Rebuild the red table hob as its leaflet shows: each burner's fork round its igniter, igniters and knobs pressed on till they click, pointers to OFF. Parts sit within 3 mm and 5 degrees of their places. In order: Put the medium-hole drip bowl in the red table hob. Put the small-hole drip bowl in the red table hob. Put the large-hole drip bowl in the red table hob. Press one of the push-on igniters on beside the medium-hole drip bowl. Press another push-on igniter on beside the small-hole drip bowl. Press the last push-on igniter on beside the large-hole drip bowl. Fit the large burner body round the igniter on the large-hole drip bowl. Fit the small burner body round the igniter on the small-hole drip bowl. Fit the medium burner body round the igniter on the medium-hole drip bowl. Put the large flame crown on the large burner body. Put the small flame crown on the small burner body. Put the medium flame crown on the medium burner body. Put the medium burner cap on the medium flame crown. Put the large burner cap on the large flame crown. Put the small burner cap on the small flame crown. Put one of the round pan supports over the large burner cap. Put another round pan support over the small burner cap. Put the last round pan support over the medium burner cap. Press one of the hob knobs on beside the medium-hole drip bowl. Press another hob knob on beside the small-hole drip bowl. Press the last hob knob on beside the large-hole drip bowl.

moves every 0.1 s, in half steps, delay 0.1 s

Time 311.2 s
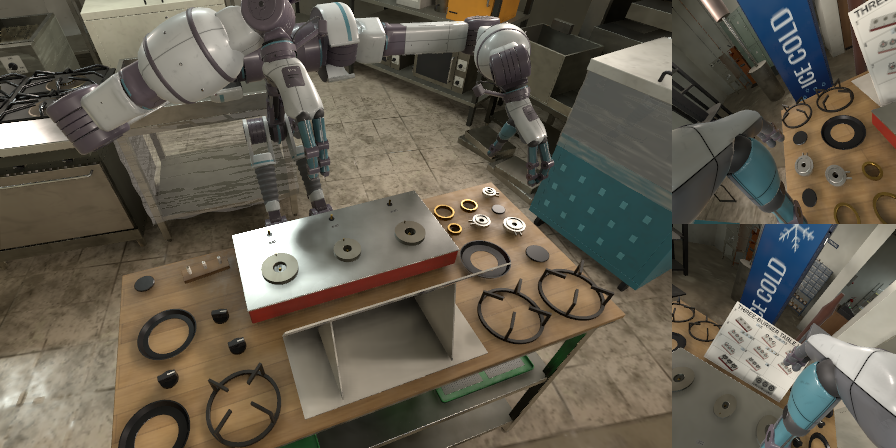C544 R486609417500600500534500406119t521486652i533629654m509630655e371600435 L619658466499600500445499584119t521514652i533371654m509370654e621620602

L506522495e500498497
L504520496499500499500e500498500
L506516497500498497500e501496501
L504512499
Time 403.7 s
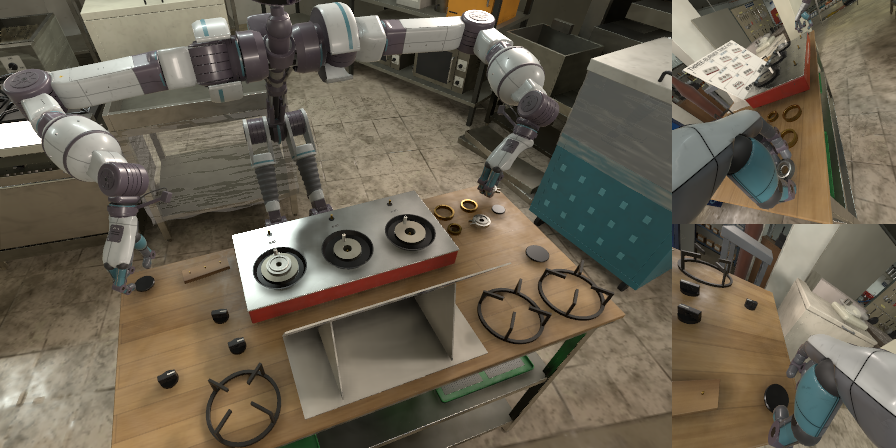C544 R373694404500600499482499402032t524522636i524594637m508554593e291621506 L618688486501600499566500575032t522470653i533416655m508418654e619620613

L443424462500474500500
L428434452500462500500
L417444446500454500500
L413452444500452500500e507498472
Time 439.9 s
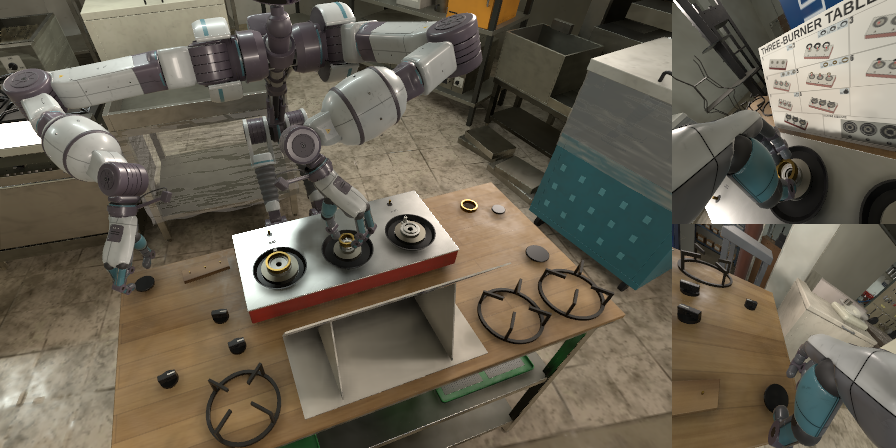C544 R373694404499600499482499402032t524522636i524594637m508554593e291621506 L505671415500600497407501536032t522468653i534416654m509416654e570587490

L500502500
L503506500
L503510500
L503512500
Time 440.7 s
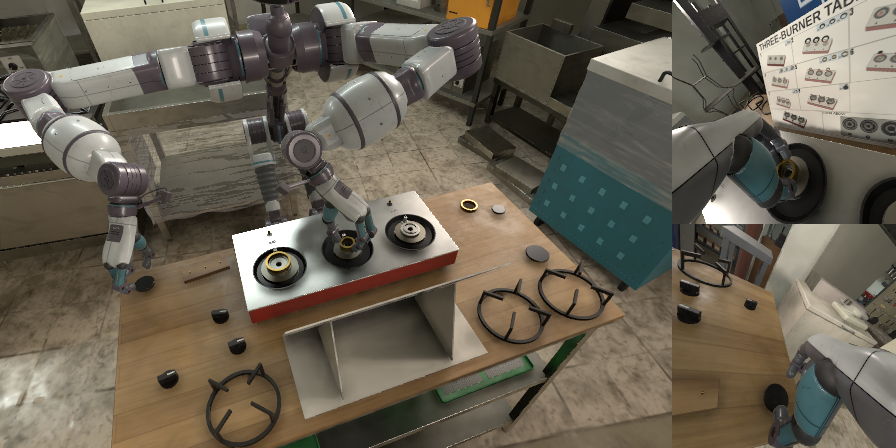C544 R373695404500600499482499402032t524522636i524594637m508554593e291621506 L505674415500600497407501537032t523468653i534416654m509416654e570589490

hold
L500500500501498499500
hold
L499500499500500500500
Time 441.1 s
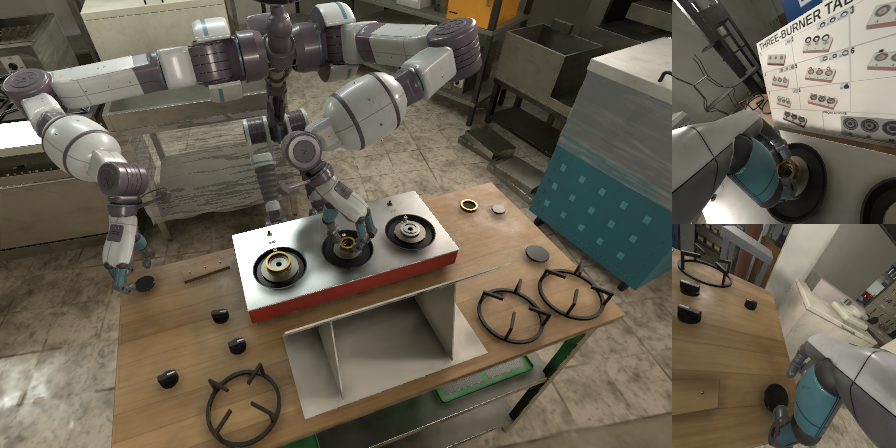C544 R373694404500600499482499402032t524522636i524594637m508554593e291621506 L505674415500600498407501536032t523468653i534416654m509416654e570589489

L500502500t500492499i500504500m500504499
Lt500497500i500501500m500501500
Lt500501500i500500499m500499500
Li500499500
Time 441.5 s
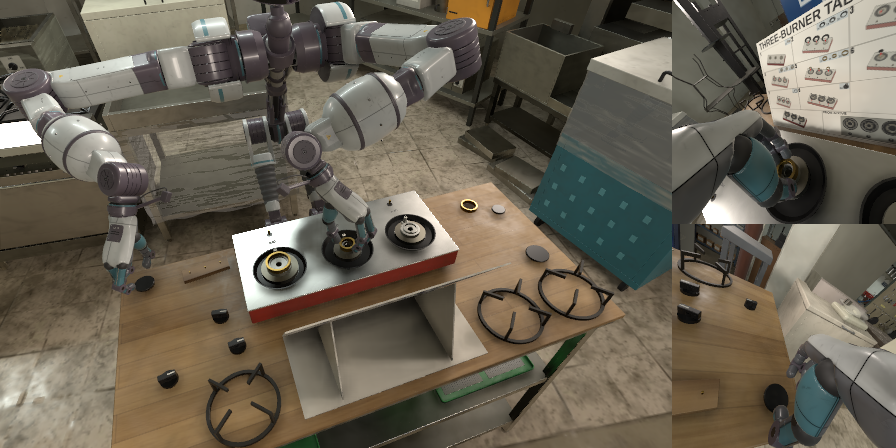C544 R373694404500600499482499402032t524522636i524594637m508554593e291621506 L505674415500600497407501536034t523469653i534415654m509415654e570589489

Lt500501500i500499500m500499500
L500500500m500499500
Lt500503500i500497500m500497500
Lt500507500i500494500m500494500
Lt499506500
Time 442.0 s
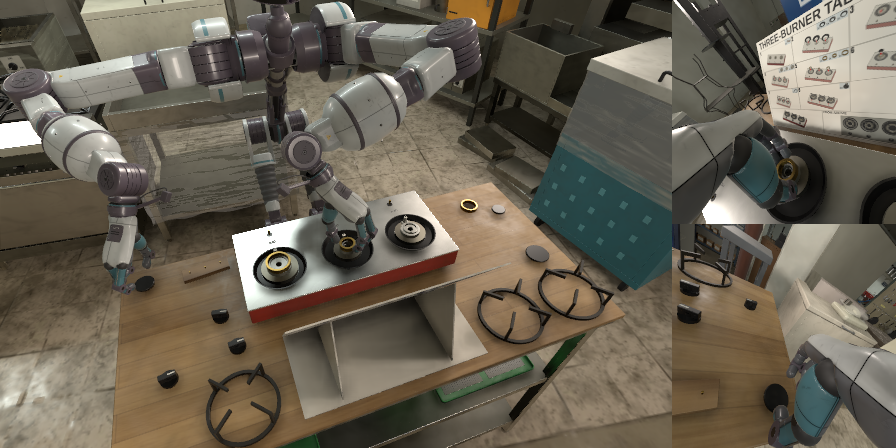C544 R373694404500600499482499402032t524522636i524594637m508554593e291621506 L505674415500600497407501536042t523473653i534411655m509411654e570589489

Lt499503500
hold
Lm500499500
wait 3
L500480500t500503500i500497500m500497500
L506458503t500507500i500493500m500493500e505476512
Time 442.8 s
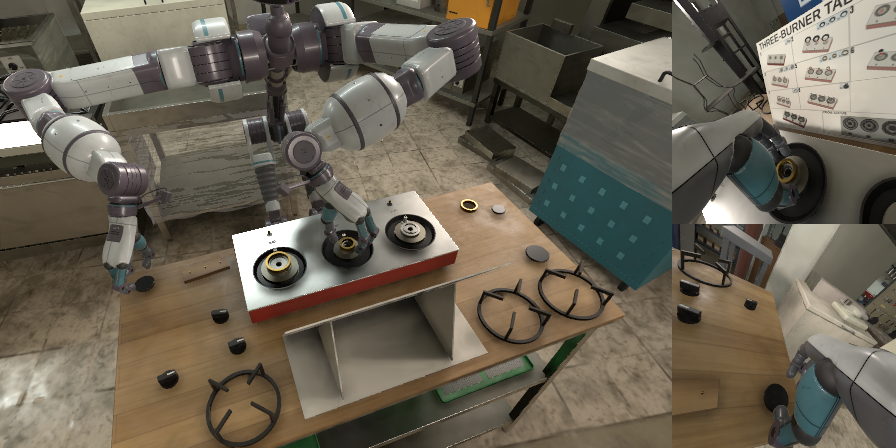C544 R373695404500600499482499402032t524522636i524594637m508554593e291621506 L505673415500600497407501536049t522477653i534407655m509407654e570589490

L529446517e526464531
L554450535e549466550
L579460550e570478566
L593476556e578490575
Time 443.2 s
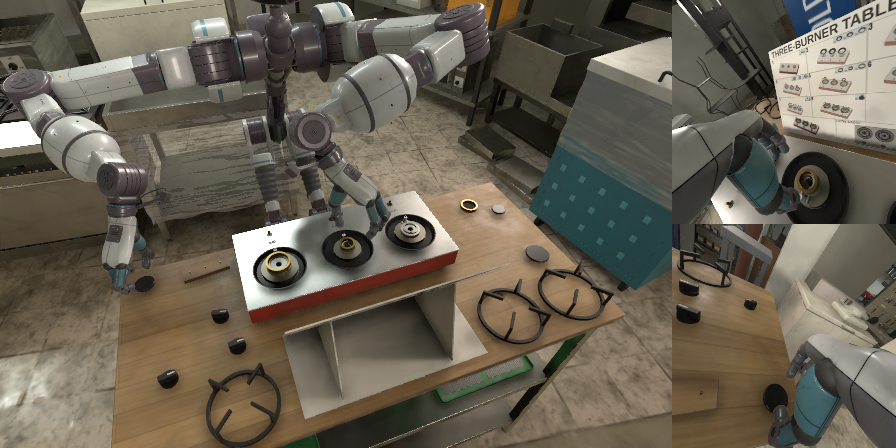C544 R373695404500600499482499402032t524522636i524594637m508554593e291621506 L515663422500600497407501536061t522483653i534401655m509401654e579583499

L597488558e579494582
L595496559503500500500e573496585
L595500559e574508589
L595502559e567510590
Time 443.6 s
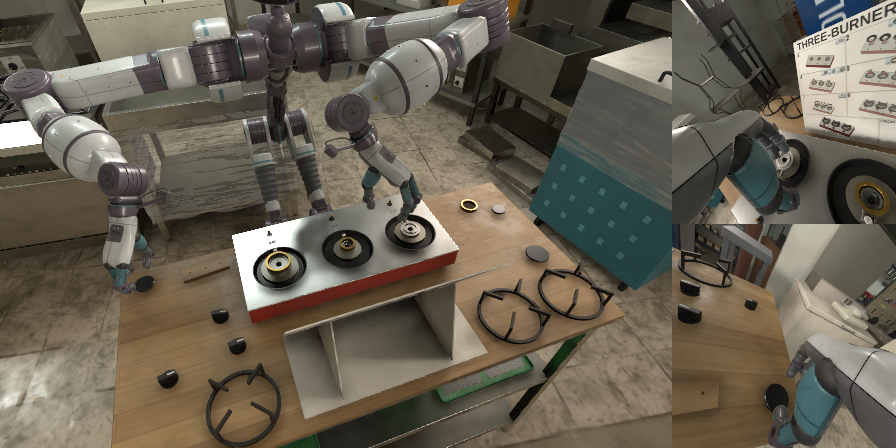C544 R373694404500600499482499402032t524522636i524594637m508554593e291621506 L535661434500600497407501536062t522483653i534401655m509401654e596582518

L597510560e563512595
L598514559e560520597
L595516559e557526600
L594516558e550526601
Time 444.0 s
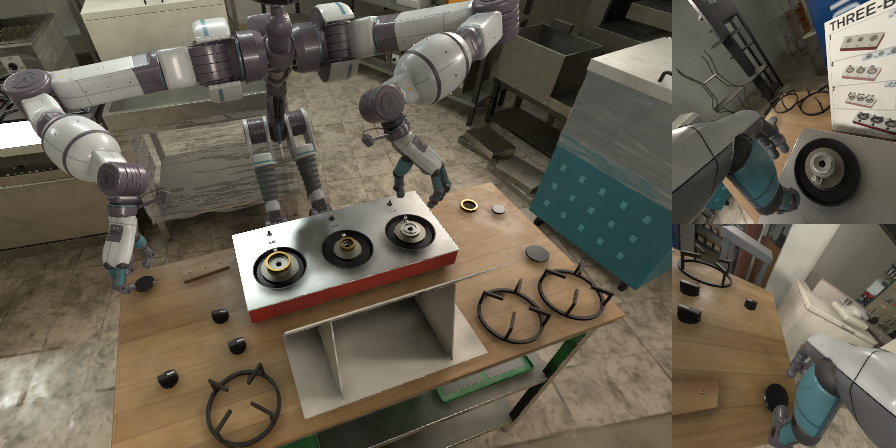C544 R373694404500600499482499402032t524522636i524594637m508554593e291621506 L556664447500600498407501536062t522483653i534401655m509401654e609586539

L594522558501500499500e545532602
L593526556e540538602
L593532556e535538606
L593536556e528540604
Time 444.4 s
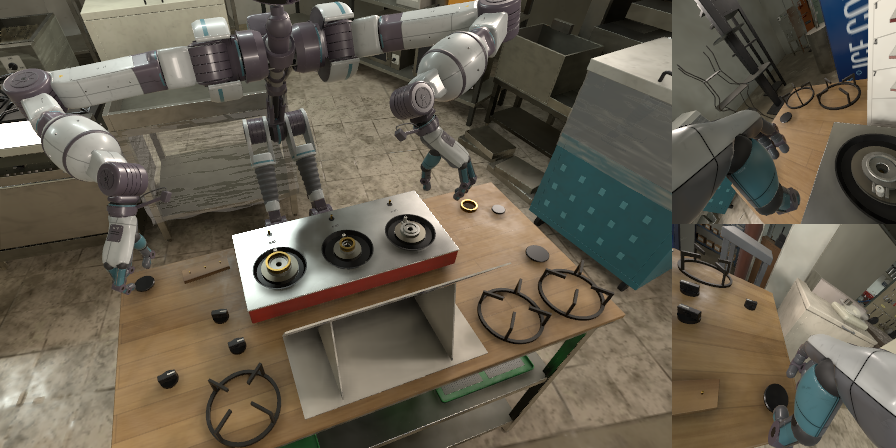C544 R373695404500600499482499402032t524522636i524594637m508554593e291621506 L576669459500600498407501537062t522483653i534401655m509401654e618594561

L590540556e523546601
L586546552e517546596
L577560548e511546583
L568568541501500499500e507542567
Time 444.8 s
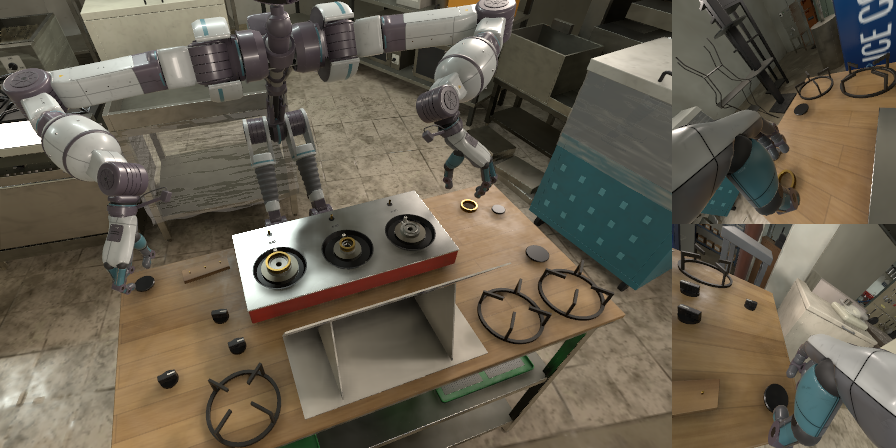C544 R373694404500600499482499402032t524522636i524594637m508554593e291621506 L594679470500600499407501537062t522483653i534401655m509401654e622603581

L547566527e503528538
L525556515500498500500
L507530505
L501510501
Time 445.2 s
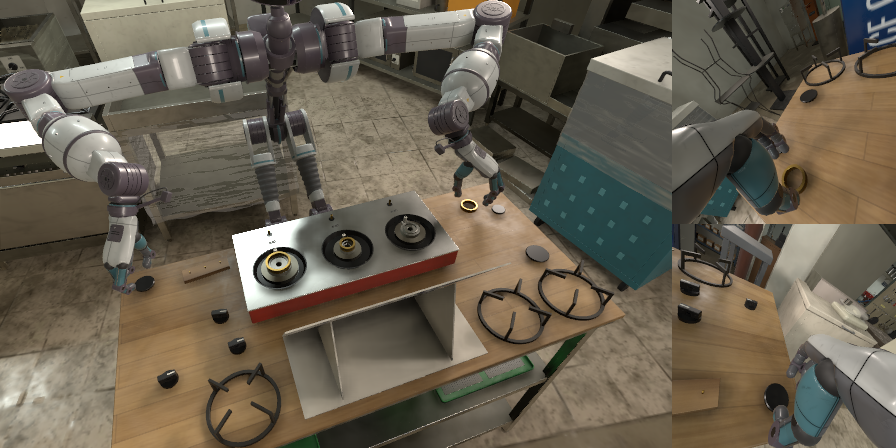C544 R373694404500600499482499402032t524522636i524594637m508554593e291622506 L601691474500600500407500536062t522483653i534401655m509401654e622608587

hold
hold
L499510501
Re501500501 L499522501e501514499
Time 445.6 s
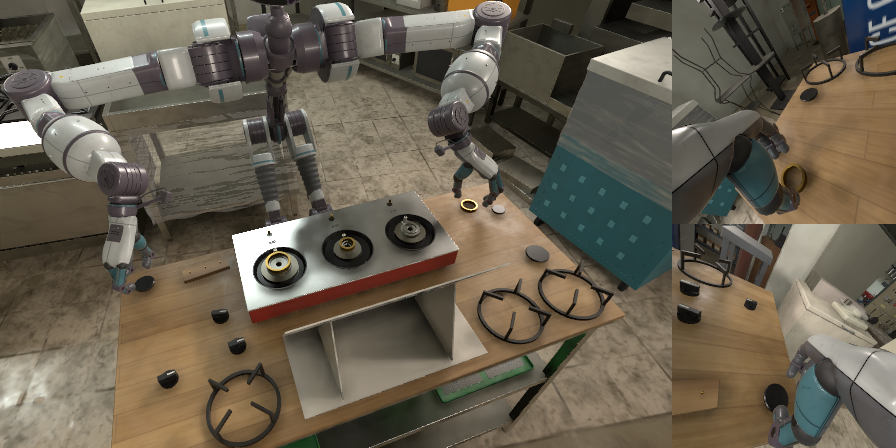C544 R373694404500600499482499402032t524522636i524594637m508554593e291622506 L601691474501600499407501536062t522483653i534401655m509401654e622608587

L500528500e503520497
L500530500e502516496
L500524500
L500516500
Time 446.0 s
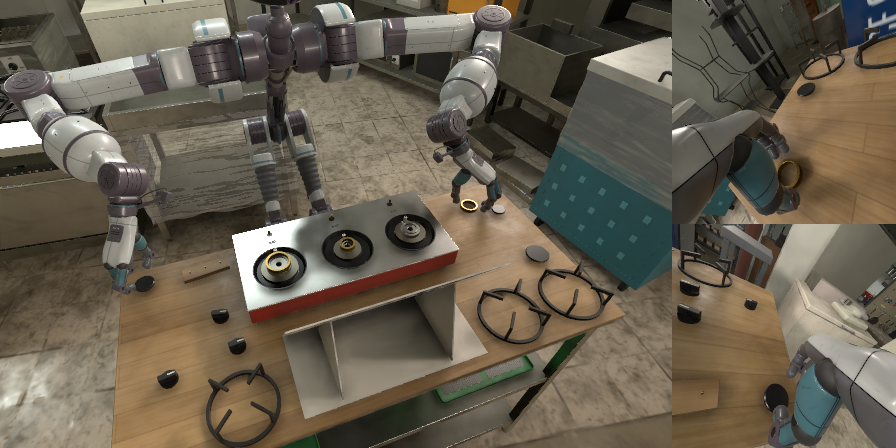C544 R373695404499600499482499402032t524522636i524594637m508554593e291622506 L601697474501600500407501536062t522483653i534401655m509401654e622611586

hold
hold
Lt500496500i500502500m500502500
Lt500493500i500505500m500505500
hold
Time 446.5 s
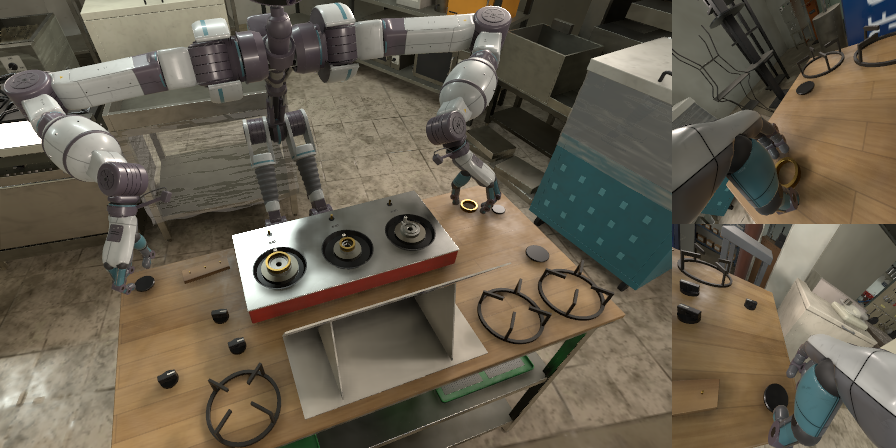C544 R373694404500600499482499402032t524522636i524594637m508554593e291622506 L601697474500600499407501536058t521481653i534403655m509403654e622611586

Li500505500m500505500
Lt500495500i500505500m500505500
Li500505500m500505500
Li500505500m500505500
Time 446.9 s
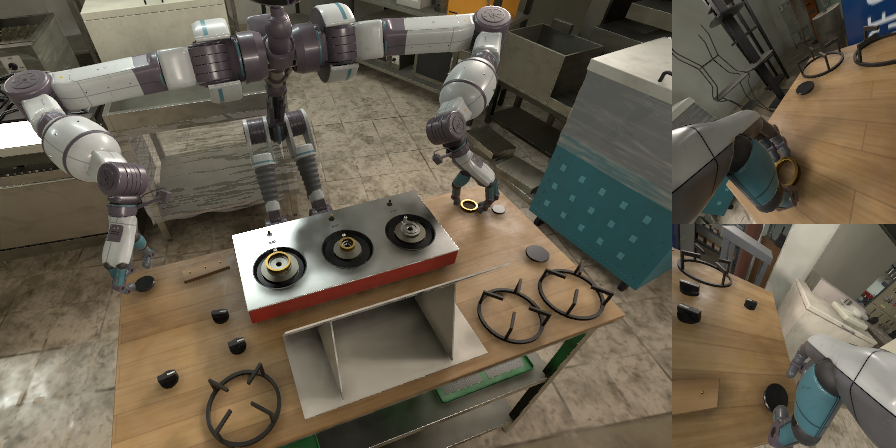C544 R373694404500600499482499402032t524522636i524594637m508554593e291622506 L600697474500600499407500536048t521478654i534410655m509409654e622611586

Lt500495500i500505500m500505500
Lt500494500i500505500m500505500
Lt500499500i500502500m500499500
Lt500494499m500501500
Lt501489498i499503499m500504499
